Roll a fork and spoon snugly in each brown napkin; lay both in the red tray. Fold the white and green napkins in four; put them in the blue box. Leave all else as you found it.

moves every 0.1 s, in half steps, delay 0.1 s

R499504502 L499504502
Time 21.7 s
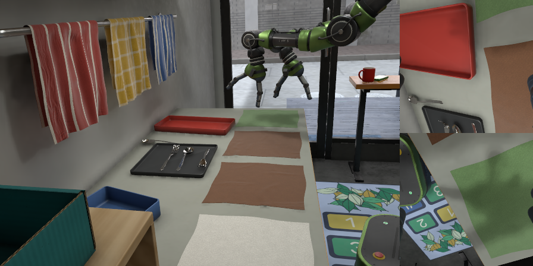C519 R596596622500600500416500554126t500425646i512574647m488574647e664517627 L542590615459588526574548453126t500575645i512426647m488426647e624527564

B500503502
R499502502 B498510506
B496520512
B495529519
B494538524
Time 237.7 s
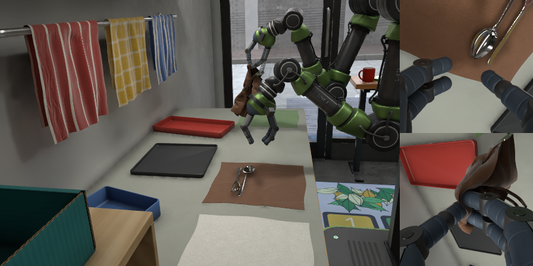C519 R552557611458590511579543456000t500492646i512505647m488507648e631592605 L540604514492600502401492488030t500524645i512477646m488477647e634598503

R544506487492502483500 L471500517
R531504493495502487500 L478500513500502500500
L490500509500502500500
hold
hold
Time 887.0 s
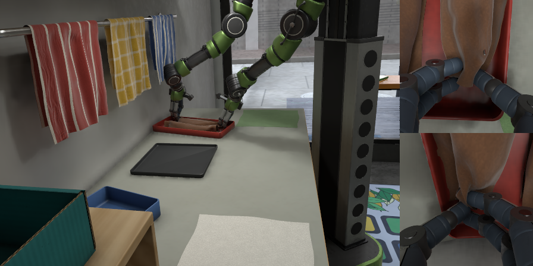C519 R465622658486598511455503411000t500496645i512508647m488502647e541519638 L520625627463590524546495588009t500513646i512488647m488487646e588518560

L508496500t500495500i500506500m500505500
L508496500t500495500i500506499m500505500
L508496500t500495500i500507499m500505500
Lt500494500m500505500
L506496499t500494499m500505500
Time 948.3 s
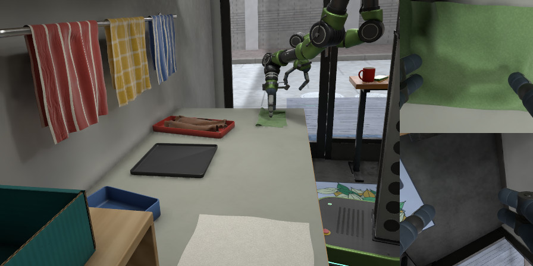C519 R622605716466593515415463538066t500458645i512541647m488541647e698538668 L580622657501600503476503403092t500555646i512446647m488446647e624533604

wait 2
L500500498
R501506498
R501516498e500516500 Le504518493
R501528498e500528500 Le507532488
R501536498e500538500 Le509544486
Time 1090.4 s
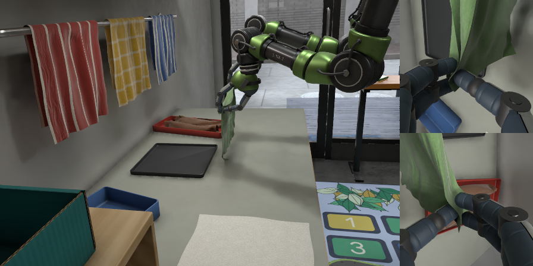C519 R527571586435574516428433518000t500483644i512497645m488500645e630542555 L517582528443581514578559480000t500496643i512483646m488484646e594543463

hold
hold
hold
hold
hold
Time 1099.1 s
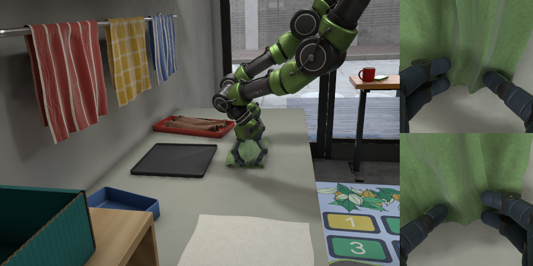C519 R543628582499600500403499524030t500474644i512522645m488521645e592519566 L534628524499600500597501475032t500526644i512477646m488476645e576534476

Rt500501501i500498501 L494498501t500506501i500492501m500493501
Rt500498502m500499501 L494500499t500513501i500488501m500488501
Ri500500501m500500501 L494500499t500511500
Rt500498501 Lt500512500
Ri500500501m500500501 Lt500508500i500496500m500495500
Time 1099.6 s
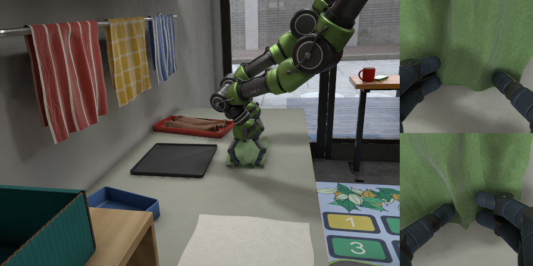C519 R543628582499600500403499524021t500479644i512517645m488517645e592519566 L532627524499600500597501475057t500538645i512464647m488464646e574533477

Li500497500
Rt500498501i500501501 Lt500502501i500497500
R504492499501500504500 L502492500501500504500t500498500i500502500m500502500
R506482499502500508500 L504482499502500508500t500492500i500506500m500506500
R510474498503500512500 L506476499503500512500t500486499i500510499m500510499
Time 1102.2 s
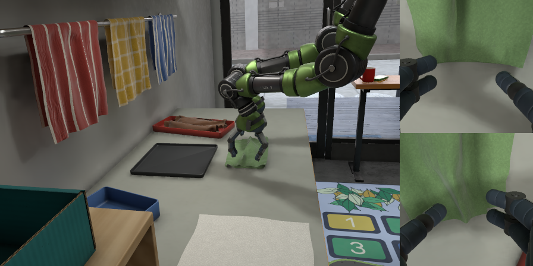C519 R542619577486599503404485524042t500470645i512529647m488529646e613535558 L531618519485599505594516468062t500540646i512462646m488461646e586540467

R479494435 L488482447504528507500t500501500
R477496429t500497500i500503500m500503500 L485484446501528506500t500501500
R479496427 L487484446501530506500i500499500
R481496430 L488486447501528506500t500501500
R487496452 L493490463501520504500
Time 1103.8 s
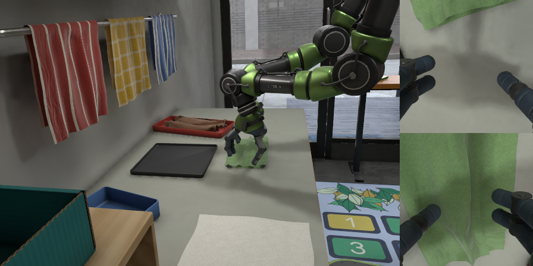C519 R539620556488599503404488524054t500464645i512535647m488535646e609533551 L527614505482598512581522446065t500542646i512460646m488460646e593543458

R513518487498500490500
R507514494
R505512497499500494500
R503512497
R503512497499500494500
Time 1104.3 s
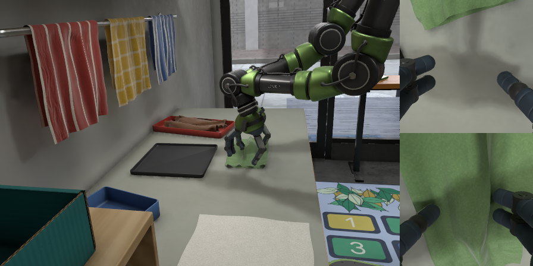C519 R541625553495600502403495524055t500463645i512535647m488535646e605531551 L527614505482598512581522446065t500542646i512460646m488460646e593543458

R504512499499500494500
R502512500
R502508500499500496500
Rt500497500i500503500m500503500
R502502500
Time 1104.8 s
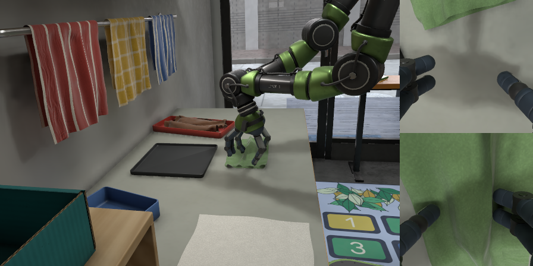C519 R541628553499600501403499524055t500463645i512535647m488535646e599527551 L527614505482598512581522446065t500542646i512460646m488460646e593543458

R500500500t500495500i500506500m500505500
R498500500t500494500i500507500m500505500
R496500501t500494500i500508500m500506500
R496500501t500493500i500509500m500507500
R497500503t500493500i500508500m500508500
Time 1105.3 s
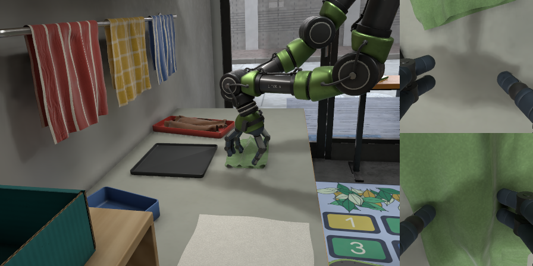C519 R541628553500600501403499524065t500458645i512540646m488540646e597525551 L527614505482598512581522446065t500542646i512460646m488460646e593543458

R497500503t500493500i500509500m500508500
R497500503t500492500i500509500m500508500
R496500501t500493500i500508500m500507500
R498500500
R498500500i500505501
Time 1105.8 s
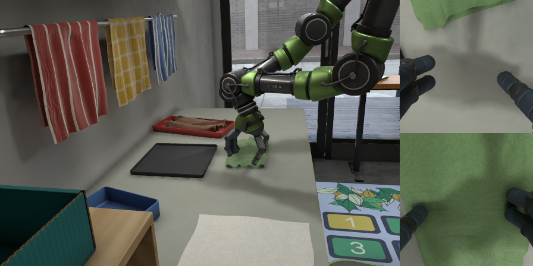C519 R539628553500600501403499524083t500449645i512549646m488548646e594522552 L527614505481597512581522446065t500542646i512460646m488460646e593543458

Rt500503501i500498501m500497501
Rt500509500i500493500m500492500
R504498501500500500500t500515500i500490500m500487500
R505492503501500504500t500516500i500488500m500488500
R507480504502500510500i500490500m500491500
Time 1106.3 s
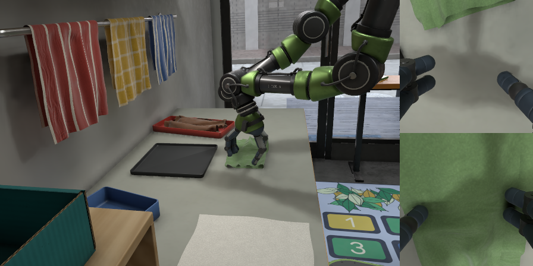C519 R539628553499600501403499524075t500453645i512546646m488545646e592521552 L527614505482598512581522446065t500542646i512460646m488460646e593543458

R509470504503500514500t500508499i500492499m500492499 L502498500
R514462505504500516500t500489500i500509500m500509500
R512462505504500516500
R510464506504500516500
R507474503
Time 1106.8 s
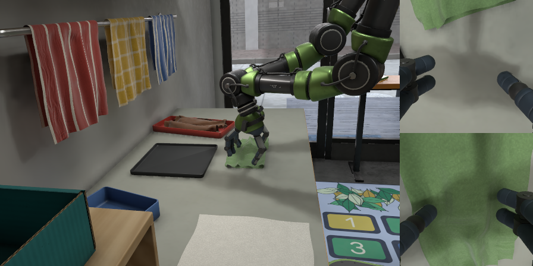C519 R540622554491600503403491524069t500457646i512543647m488542647e608533551 L527614505482598512581522446065t500542646i512460646m488460646e593543458

hold
hold
hold
hold
R513494476497512507500t500501500i500499500m500499500 L500496492502510501500
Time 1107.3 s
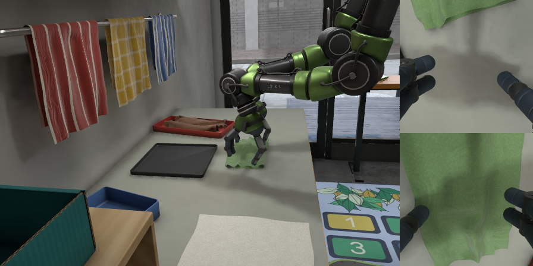C519 R540619555487599504404486524078t500452646i512547647m488547647e613535550 L527614505482598512581522446065t500542646i512460646m488460646e593543458

R526490453493526512500t500504500i500497500m500497500 L498496482504518501500
R536486434490536517500t500503500i500498500m500498500 L496494476504524501500
R539484429490538517500t500504500i500496500m500496500 L496494474504526501500
R538484427490538517500t500501500i500498500m500498500 L494494475504526501500
R538486427488538517500t500504500i500497500m500497500 L494496473504526501500
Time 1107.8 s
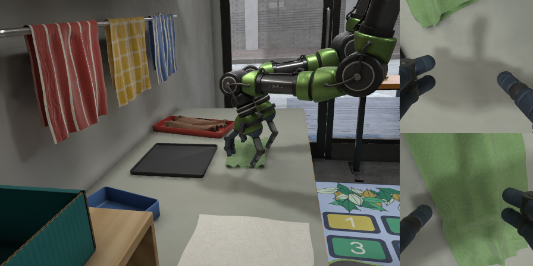C519 R545617544478598503412479543072t500455646i512544647m488544647e624540548 L526613502483597518573524436065t500542646i512460646m488460646e594544457

R538486427488540517500t500501500i500499500m500499500 L494496473506526499500
R538486427488540517500t500504500i500497500m500497500 L494496473506526499500
R538484427488540517500t500501500i500498500m500498500 L494496475504526501500
R538486427488538517500t500504500i500497500m500497500 L494496475504526501500
R529490431490534517500t500499500i500499500m500499500 L497498478502524500500
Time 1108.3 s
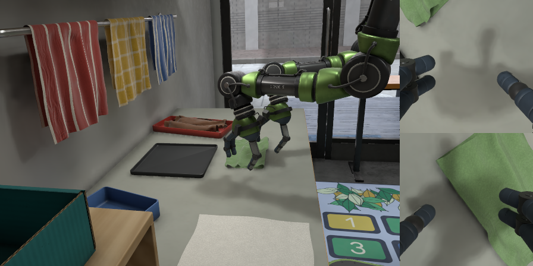C519 R552614529467594503431474567066t500458646i512541647m488541647e642544546 L524612497487596524559527424065t500542646i512460646m488460646e596544454

R518496436491530514500t500499500 L500500484499524496500
R509500440491528512500 L501502487497524495500
R505502441491528512500 L501502487497524495500
R505502443491528512500 L501502487497524495500
R507500441491526512500 L501502487497524495500
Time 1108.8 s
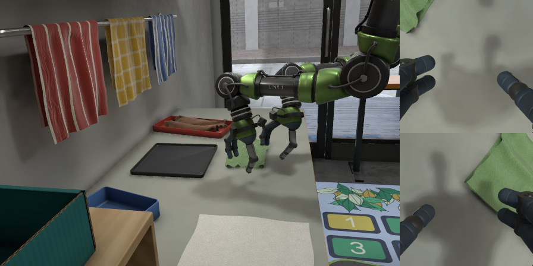C519 R554614516459591506450472582066t500458646i512541647m488541647e651545546 L524613493495597525546525415065t500542646i512460646m488460646e595544454

R507500441491526512500 L503502487497524495500
R505500441491526512500 L503502487497522495500
R505502443491526512500 L504502489497522495500
R505502443491526512500 L502502489497524495500
R505502441491526512500 L502502489497524495500
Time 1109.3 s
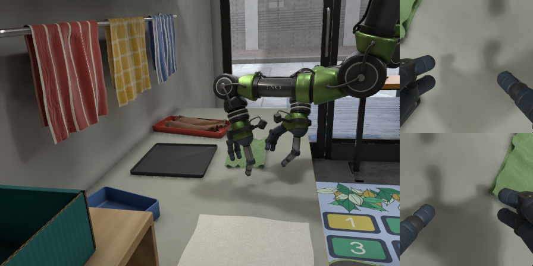C519 R555614504453588509469474592066t500458646i512541647m488541647e654545547 L525613491503597523532521408065t500542646i512460646m488460646e594544455

R505502443493524512500 L502502489497522497500
R505500460494518508500 L502502491497516497500
hold
hold
hold
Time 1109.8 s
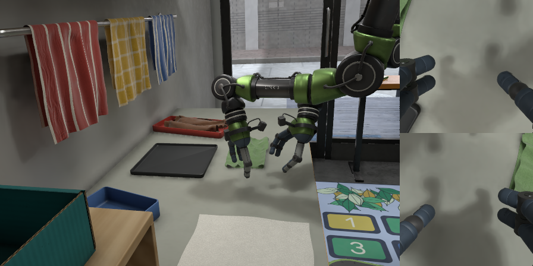C519 R555614496450586512484477596066t500458646i512541647m488541647e654545547 L525614489508597521521519404065t500542646i512460646m488460646e592543455

R502500500
hold
hold
hold
R502500500
L502500501
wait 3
B500500499
B504498491
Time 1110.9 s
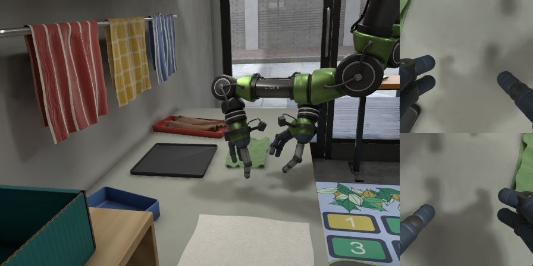C519 R555614495450586512484477596066t500458646i512541647m488541647e654545547 L525614489508597521521519404065t500542646i512460646m488460646e592543455

B510495476
R499500504 B516492460
B521489446
B524486438
R501500504 B526485434
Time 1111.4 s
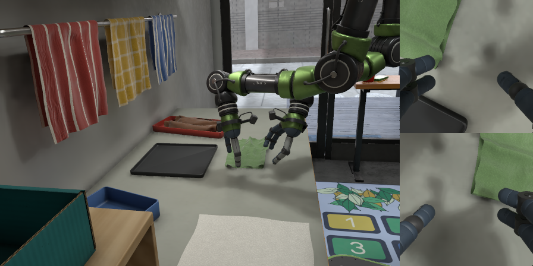C519 R552614515452585519497477597066t500458646i512541647m488541647e656545552 L521614513511597520507519402065t500542646i512460646m488460646e584543468

B525486435
L503498497 B523487440
B519488451
B513492467
B506496484
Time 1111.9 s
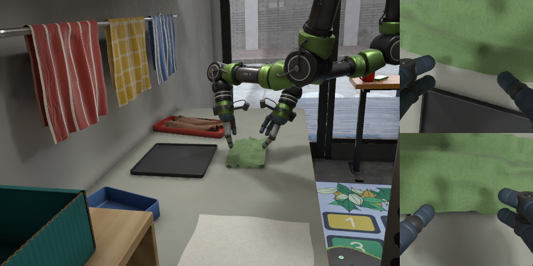C519 R553614546457585529518476595066t500458646i512541647m488541647e663545561 L522613551515597517486519403065t500542646i512460646m488460646e573543496

hold
hold
hold
hold
R498504511500500500500
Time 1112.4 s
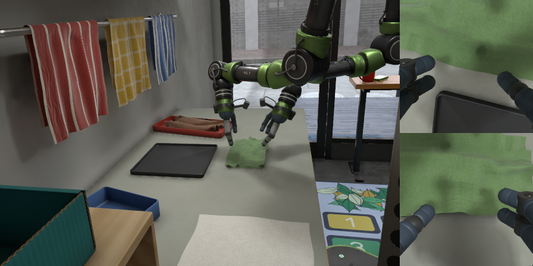C519 R553614548457585530520476595066t500458646i512541647m488541647e664545562 L522613553515597517485519403065t500542646i512460646m488460646e572543500

hold
hold
hold
hold
R498512500496502499500 L503514503496502501500
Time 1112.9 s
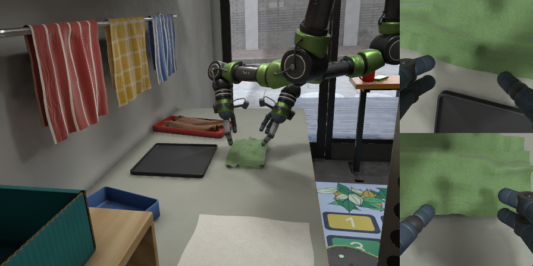C519 R553614550457585530520476595066t500458646i512541647m488541647e664545562 L522614555515597517485519403065t500542646i512460646m488460646e572543500

R497524503489506496500 L504526507492504502500
R495532505486506495500 L505536511488506503500
R495536505484508493500 L504540509488508503500
R495536503485508495500 L506542509488508503500
R494534501485508495500 L506540507488506503500
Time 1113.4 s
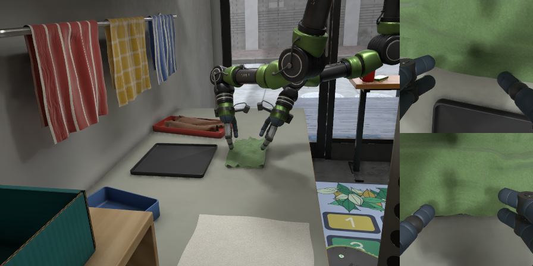C519 R552619549461588525523483596066t500458646i512541647m488541647e662545562 L523619555514598510481513403065t500542646i512460646m488460646e571542503

R498532500489504496500 L505534505490506502500
R499526502491504498500 L503528503492504502500
R499524504492502500500 L502524501492502502500
R499522506492502502500 L500522500492502502500
R501522506 L500522500494502501500
